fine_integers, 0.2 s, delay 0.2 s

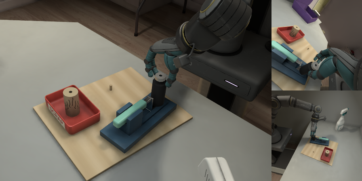R 479 45 869, -1 0 -100, -17 -99 0, 35, tips 12 16 104, 20 64 105, 5 63 105. Camera 918 315 1259, -61 -46 -65, -64 76 6
47916,4550,86892,31303,-2656,-208,3470,1217,1575,10442,1979,6360,10496,497,6250,10475

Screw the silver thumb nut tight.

47875,4460,86993,29855,9617,-206,3469,1226,1535,10441,1972,6351,10500,498,6238,10476
